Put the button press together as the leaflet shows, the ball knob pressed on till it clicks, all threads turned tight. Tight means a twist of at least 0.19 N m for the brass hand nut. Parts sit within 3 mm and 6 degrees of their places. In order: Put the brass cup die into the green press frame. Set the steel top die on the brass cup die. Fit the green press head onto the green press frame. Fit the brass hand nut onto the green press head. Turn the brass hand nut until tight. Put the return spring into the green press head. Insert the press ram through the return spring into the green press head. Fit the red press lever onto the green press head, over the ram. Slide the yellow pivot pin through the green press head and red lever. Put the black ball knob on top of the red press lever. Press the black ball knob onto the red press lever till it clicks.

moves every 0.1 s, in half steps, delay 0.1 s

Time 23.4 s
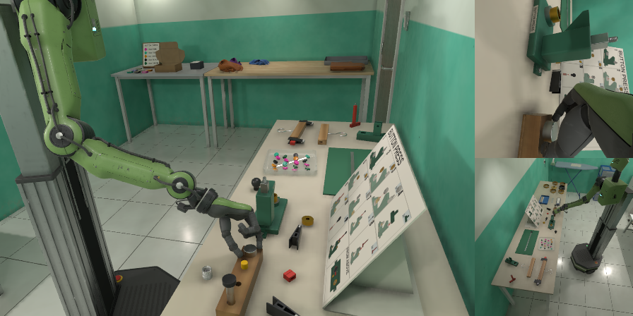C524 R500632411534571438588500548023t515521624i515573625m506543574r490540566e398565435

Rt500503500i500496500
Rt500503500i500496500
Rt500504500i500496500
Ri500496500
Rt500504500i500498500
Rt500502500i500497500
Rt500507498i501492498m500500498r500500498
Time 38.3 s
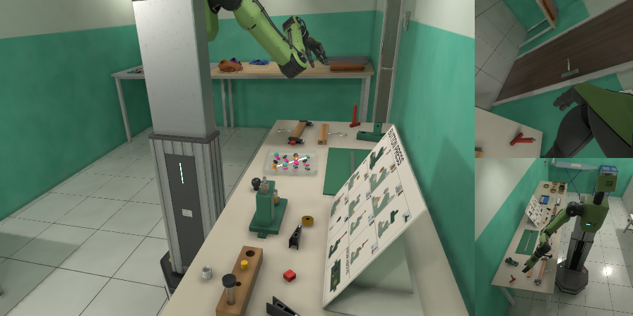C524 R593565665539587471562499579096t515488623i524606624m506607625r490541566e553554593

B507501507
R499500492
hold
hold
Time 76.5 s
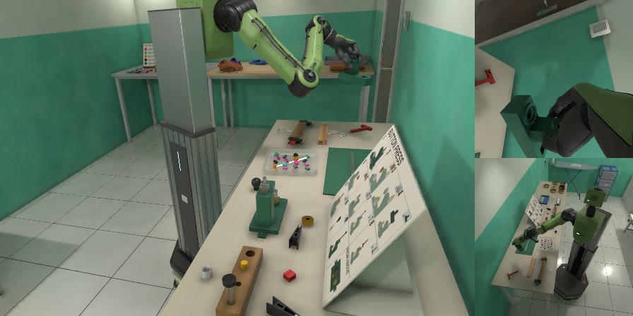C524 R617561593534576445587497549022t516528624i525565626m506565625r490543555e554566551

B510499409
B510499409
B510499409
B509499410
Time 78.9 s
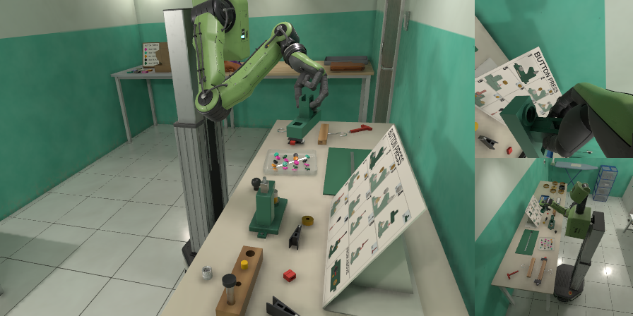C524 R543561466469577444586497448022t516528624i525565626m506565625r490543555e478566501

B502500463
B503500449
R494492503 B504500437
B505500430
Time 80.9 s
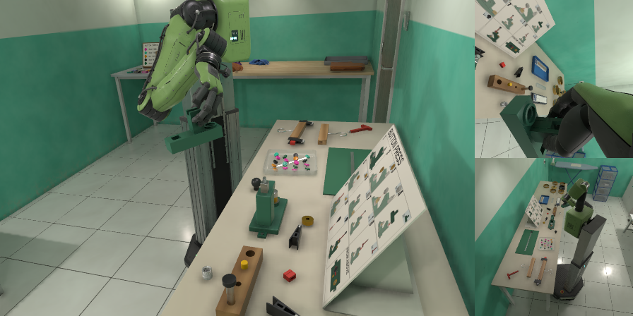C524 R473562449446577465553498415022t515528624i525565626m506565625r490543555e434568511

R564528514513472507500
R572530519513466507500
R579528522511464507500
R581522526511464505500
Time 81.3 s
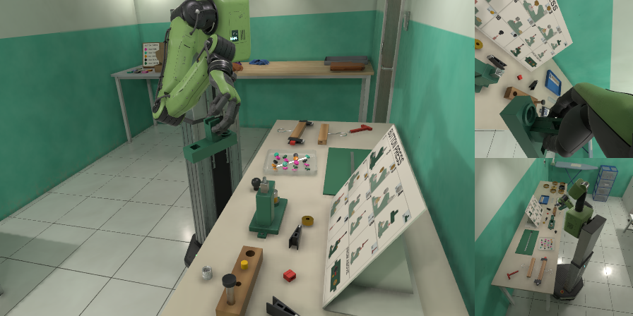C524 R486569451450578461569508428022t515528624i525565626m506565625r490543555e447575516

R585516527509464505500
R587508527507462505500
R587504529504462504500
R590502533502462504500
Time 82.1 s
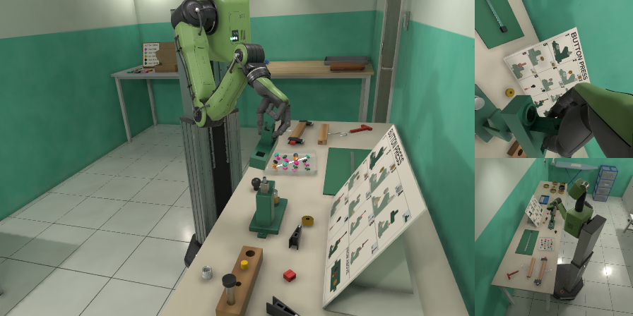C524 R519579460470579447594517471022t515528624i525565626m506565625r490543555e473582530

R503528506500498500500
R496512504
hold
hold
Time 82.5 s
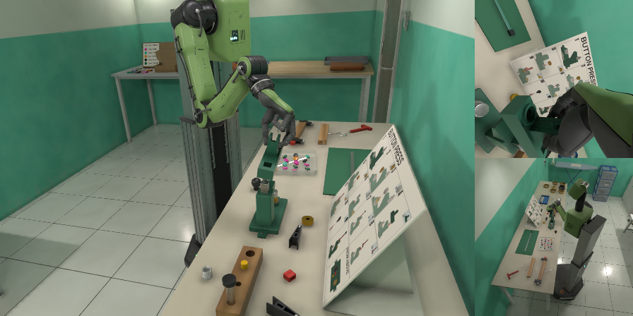C524 R521585460471580447595517473022t515528624i525565626m506565625r490543555e472583532

hold
hold
hold
R496488504
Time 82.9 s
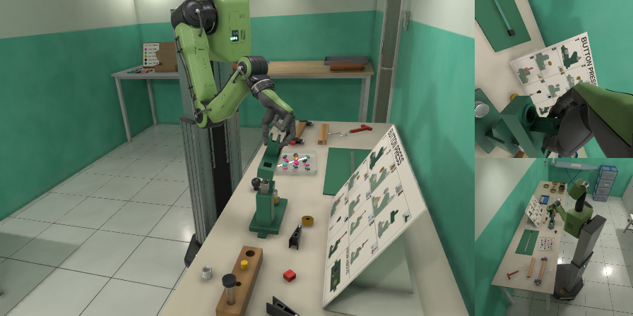C524 R521585460471580447595516473022t515528624i525565626m506565625r490543555e472583532

hold
hold
Rt502535485i496477491
hold
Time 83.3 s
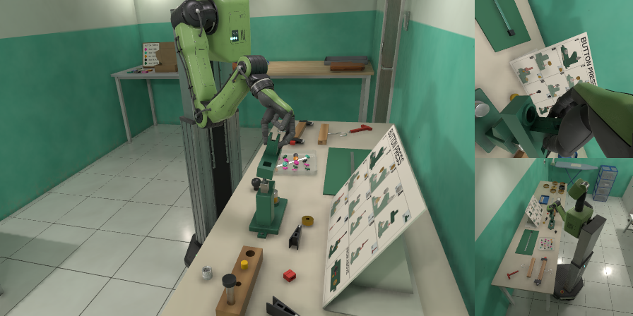C524 R520584461471580447595516473022t515528624i525565626m506565625r490543555e472583532

R496492502
R496494500500500504500
R494498499
R496500498500500504500
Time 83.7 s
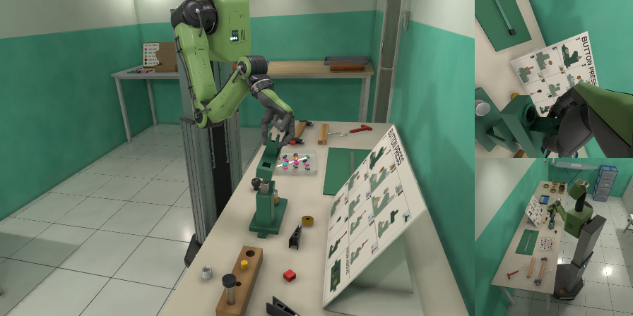C524 R520585460470579447595518473022t516528624i525565626m507565625r490543555e472583532

R498502500
R500504500
R500508502
R500508502
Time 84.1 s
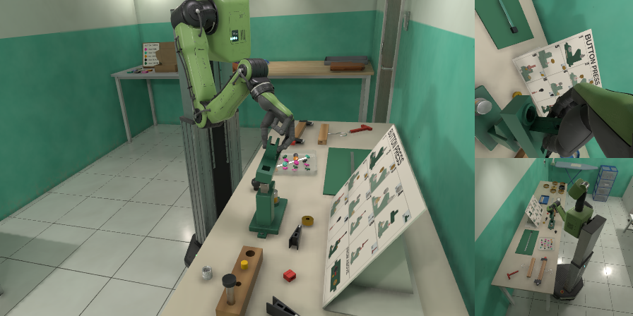C524 R520588459470579447595519474022t516528624i525565626m507565625r490543555e471584532

R500504502
R500500502
R500498504
R497496506
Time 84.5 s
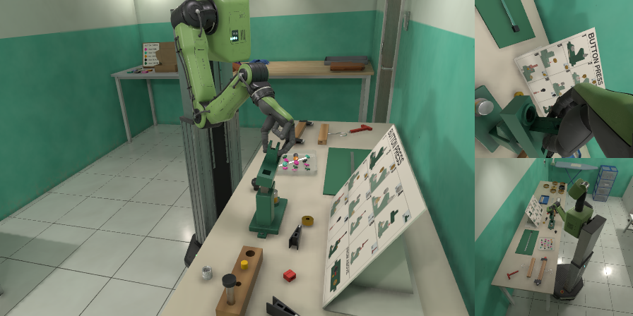C524 R520590459470580447595519474022t516528624i525565626m507565625r490543555e470584533

R495496509
R493494509498500500500
R493496509496500496500
R491500511489500491500
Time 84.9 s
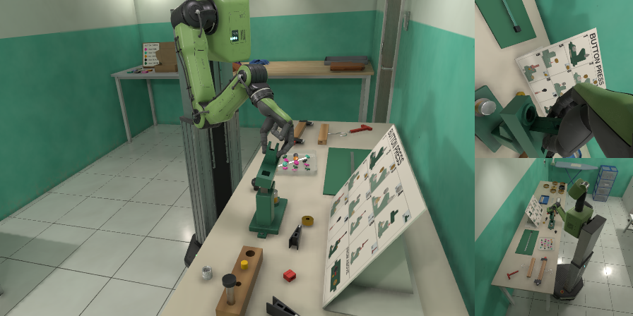C524 R519591460470579447595518474022t516528624i525565626m507565625r490543555e469584534

R487504513485500488500
R486504516482500486500
R487502513482500486500
R489502513485498488500
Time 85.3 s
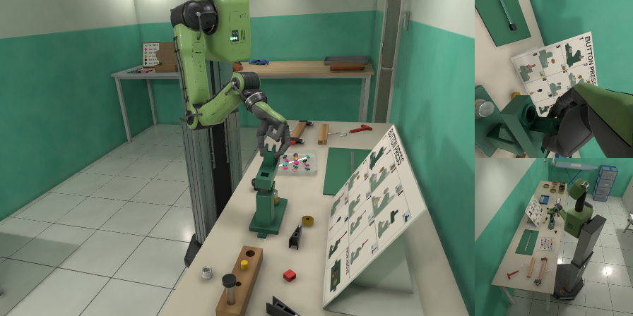C524 R517593462479575438596505472022t516528624i525565626m507565625r490543555e460588543

R493500511487498489500
R495494507
hold
hold
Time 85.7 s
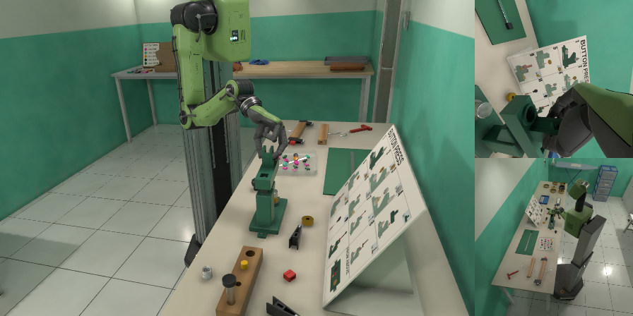C524 R517594463483573433596498473022t516528624i525565626m507565625r490543555e456589546

hold
R498494504
R498496502500502498500
R498498502
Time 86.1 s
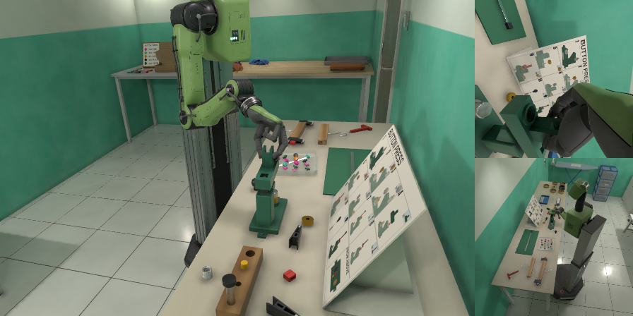C524 R517595463483573434596498473022t516528624i525565626m507565625r490543555e456589546

R498496502500502496500
hold
hold
hold
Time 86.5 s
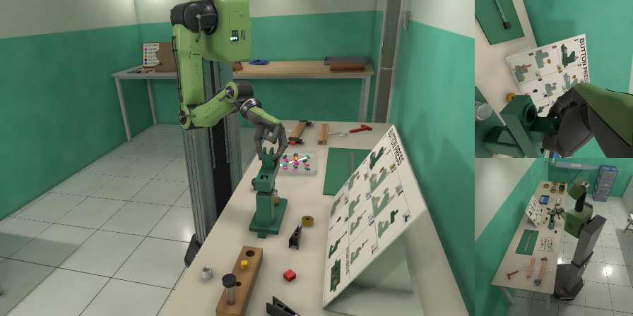C524 R517595463483573434596496472022t516528624i525565626m507565625r490543555e455589547

R498494504
R498504504e500514498
R498516504e500524498
R498514502e502524496
hold
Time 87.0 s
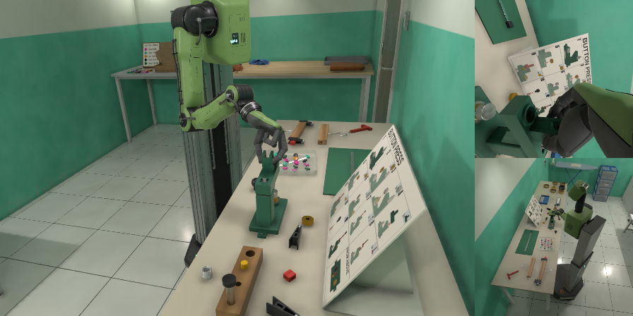C524 R517599463483573434596496472022t516528624i526565626m507565625r490543555e455593547

hold
R498492502
hold
hold
R498500500t501524492i496484495m500489496
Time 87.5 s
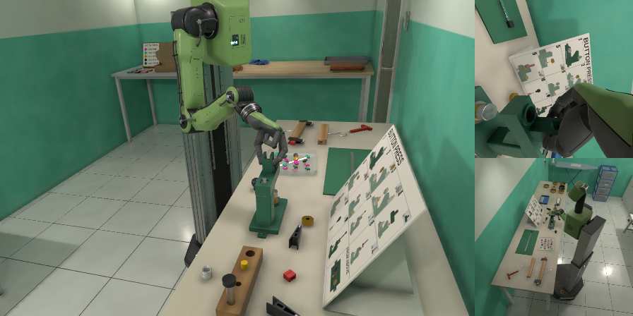C524 R517599463483573434596496472022t516528624i526565626m507565625r490543555e455593547

Rt500506499i499496499m500497499
Rt500499500i500501500m500501500
Rt499498500i501502500m499502500
Rt499497500i500504500m499503500
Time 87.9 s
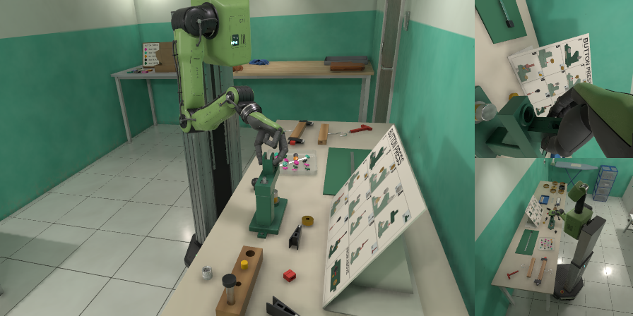C524 R517599462484573433596496472026t517526625i526567626m507567626r490543555e455593547

Rt499495499i500506499m500505499r500499501
Rt499492499i499509499m500510499r500499505
Rt499494500i499506500m500507500r500499505
Rt500497500i499503500m500503500r500499505
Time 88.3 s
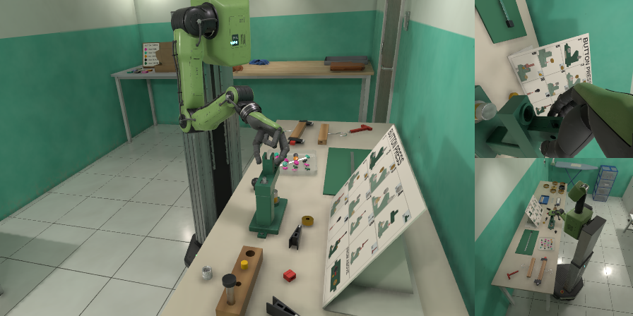C524 R517599463483573433596496472042t515519624i525575626m507576625r490542559e455593547

Ri499500500r500499505
Rt500501500r500499505
Rr500499504
hold
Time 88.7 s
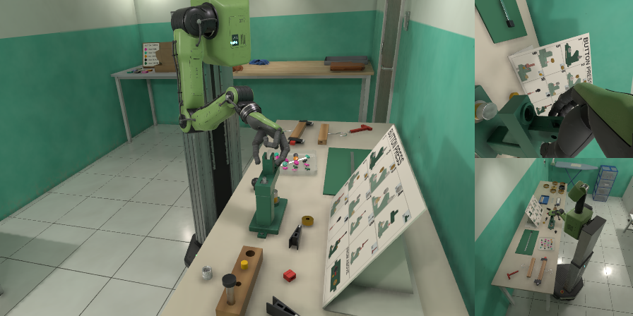C524 R516599463483573434596496472041t515519624i524575626m507575625r490540565e455593547

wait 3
R502500500
R504502500
hold
hold
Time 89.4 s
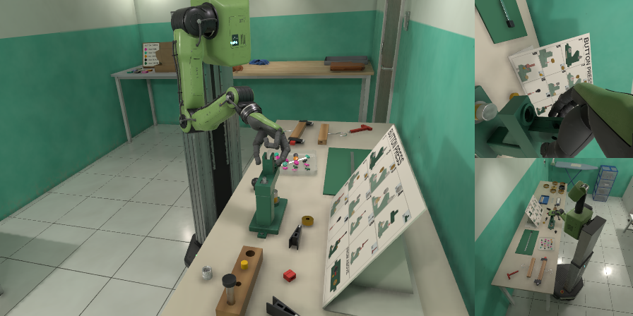C524 R517599463483573434596496472041t515519624i524575626m507575625r490540566e455593547

hold
R501486506
R503472514
R506456521502498498500
R505448526
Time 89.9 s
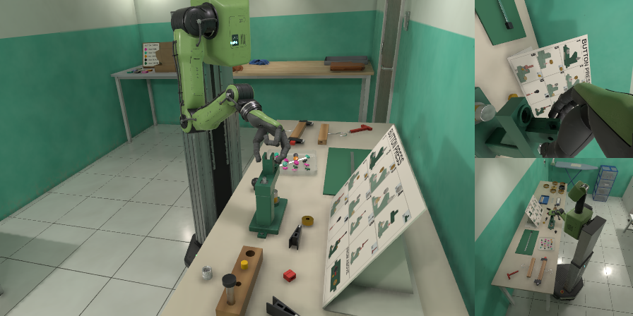C524 R517597464484573434596496472041t515519624i524575626m507575625r490540566e456593547

R498440522502502500500
R487442509504506500500
R464452484506518499500
R441466458508528501500
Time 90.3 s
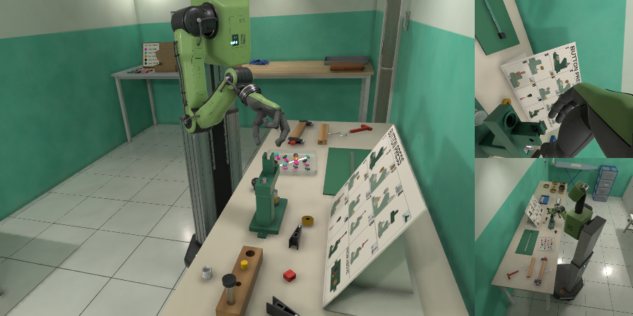C524 R516584468483575436595496470041t515519624i524575626m507575625r490540566e459591541

R430472445506534501500
R426470443504536500500
R428464449502536498500
R431460453500536498500
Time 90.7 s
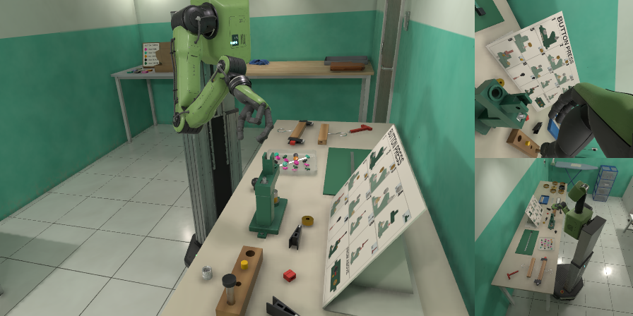C524 R501578457468577445585497447041t515519624i524575626m507575625r490540566e449585525

R433454457498536496500
R432452463498536496500
R436452468496534496500
R443454474495532494500
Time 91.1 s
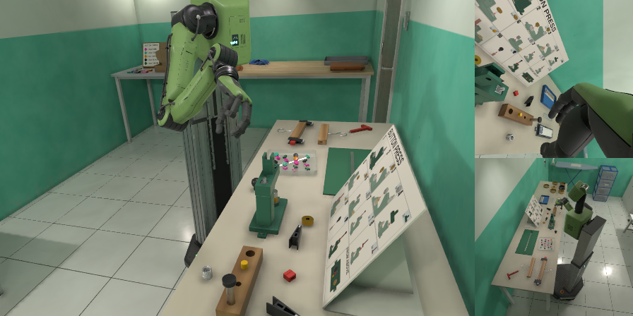C524 R487568449457578454568494427041t515519624i524575626m507575625r490540566e441576514

R456462480496524496500
R471474489496516498500
R485488495
hold
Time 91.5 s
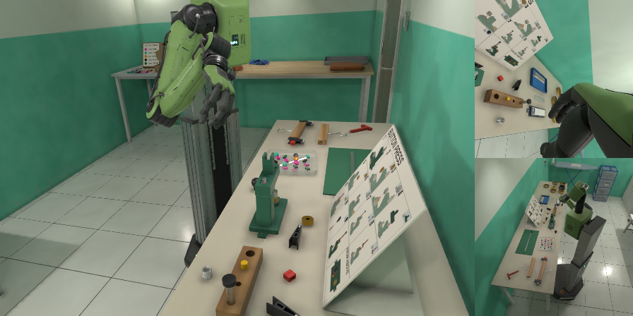C524 R479562446453578459556490418041t515519624i524575626m507575625r490540566e437571510

hold
R500500500500500500500
hold
B499500506
B496500516
B493500529
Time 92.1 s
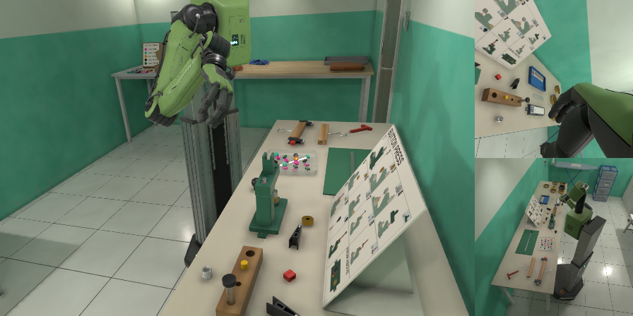C524 R480561446453578458557490418041t515519624i524575626m507575625r490540566e438571509

R502498502 B491500540
B489499551
B487499560
R502500502 B485499567
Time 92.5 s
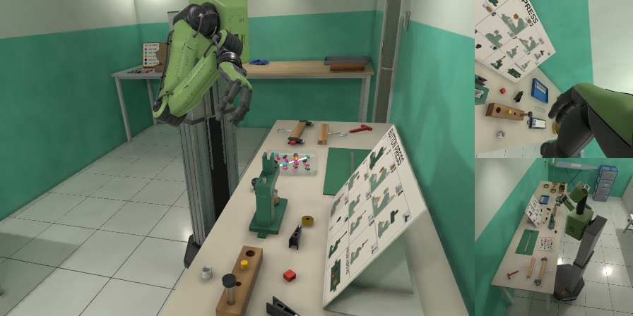C524 R497561450459578453566490426041t515519624i524575626m507575625r490540566e449571508

B484499572
B483499578
B482499581
R502500500 B482499582
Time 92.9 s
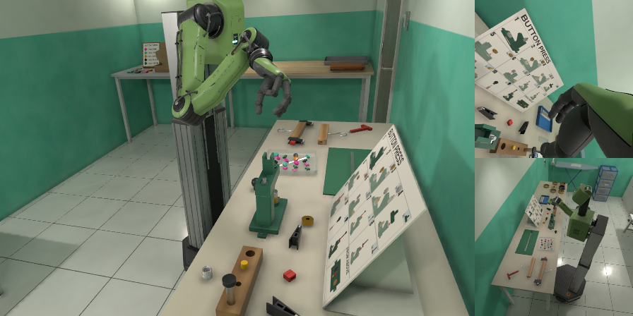C524 R524561462470578445581490442041t515519624i524575626m507575625r490540566e466571508

B482498582
B483499579
B483499573
B485499567
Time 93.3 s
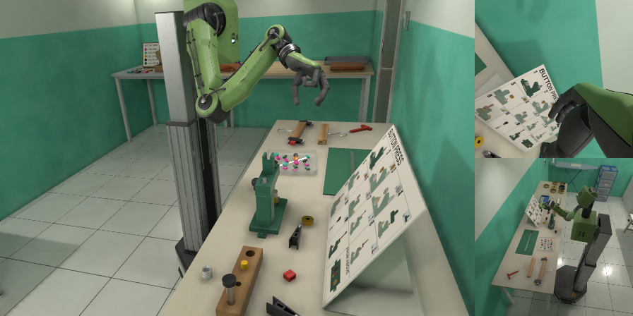C524 R551561482483578440592490462041t515519624i524575626m507575625r490540566e483571513

B486499560
R500500500 B489499551
R500500500 B491499540
B494499529
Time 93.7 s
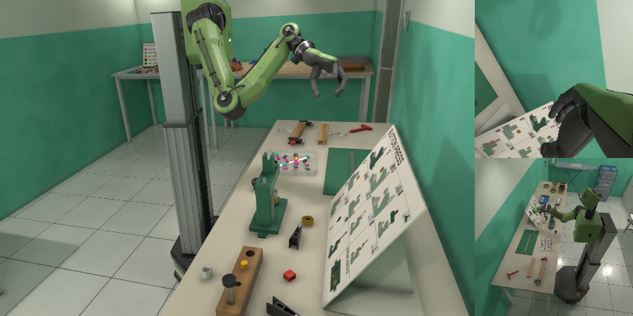C524 R567561499494578438597490478041t515519624i524575626m507575625r490540566e494571518

B496500517
R498500498
hold
hold
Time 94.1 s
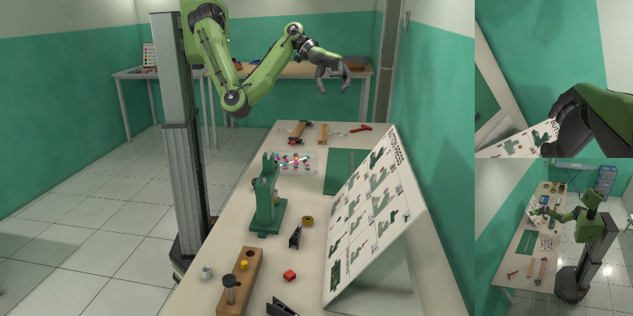C524 R570561504496578437598490482041t515519624i524575626m507575625r490540566e495571519

hold
hold
R501506488502506500500t500495500i500504500m500504500
R501514472504512498500
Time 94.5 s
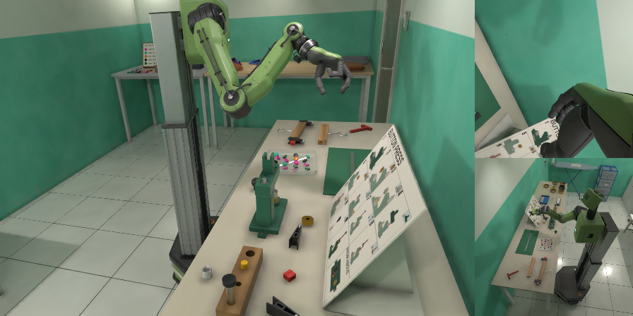C524 R570561504496578437598490482041t515519624i524575626m507575625r490540566e495571518

R503526449508522497500t500496500
R503538433512530495500
R502544425512536495500
R498548426514536495500
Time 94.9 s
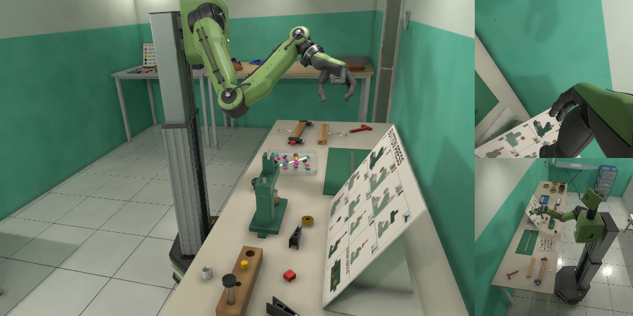C524 R570567494488581442594490467049t515515624i524579626m507579625r490540566e493569515

R495550430513536493500
R491554433511536493500
R487558435511536493500
R485560437511536491500
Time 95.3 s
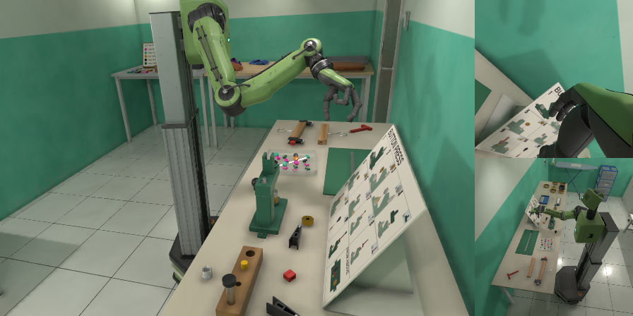C524 R569578480478586455581490442049t515515624i524579626m507579625r490540566e492566512

R482564442511538491500
R478566444511538493500
R477568448511536493500
R473570453509536493500
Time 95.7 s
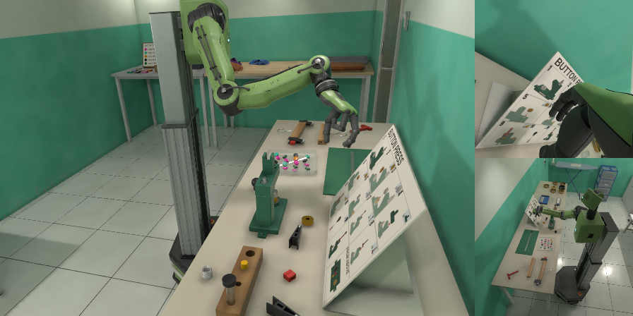C524 R565593467472592471559493420049t515515624i524579626m507579625r490540566e492565511

R467574455509536493500
R463576458509538493500
R460578460507538493500
R456578462505538493500
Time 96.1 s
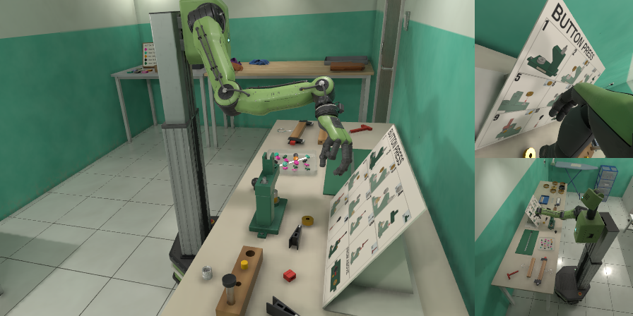C524 R558609458471595486535497406049t515515624i524579626m507579625r490540566e492566512

R450578467505538493500
R449572471503536494500
R458554478502528496500
R468536485502518498500
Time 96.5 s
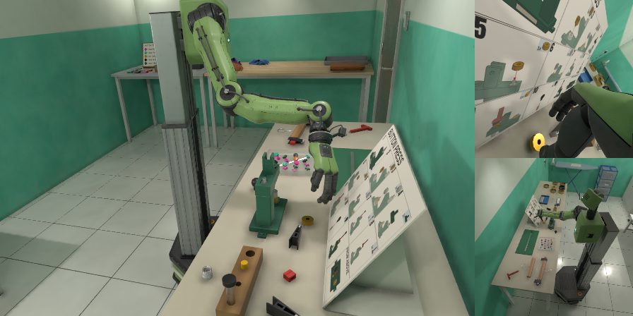C524 R548625451473596497509500400049t515515624i524579626m507579625r490540566e493566513

R485516493
R494504499500502500500
hold
hold
hold
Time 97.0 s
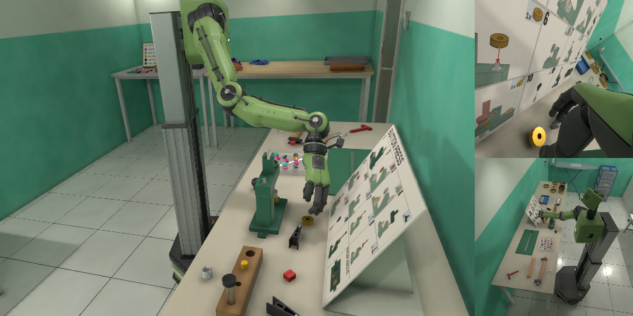C524 R545628450474597499504500400049t515515624i524579626m507579625r490540566e494566513

hold
R498508500500496500500
R498518500500494500500
R496530500500490500500
R494534501500486500500
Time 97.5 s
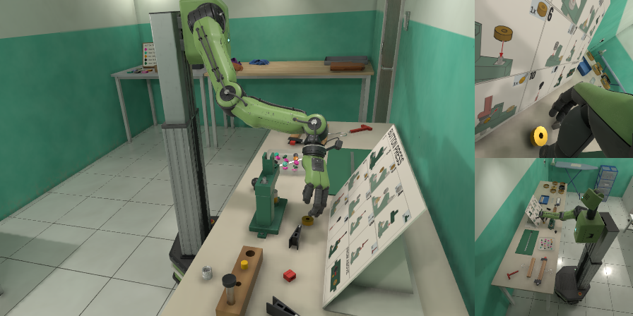C524 R545632450474597498508500400049t515515624i524579626m507579625r490540566e493567514

R492538501500484500500
R494534501500484498500
R496528500500488498500
R496520500500490500500
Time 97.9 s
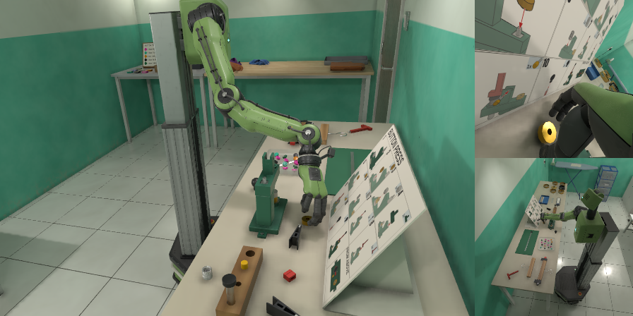C524 R543639450475597495518500402049t515515624i524579626m507579625r490540566e491569515

R498510500
R500504500
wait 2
Rt500506500i500495500m499495500
hold
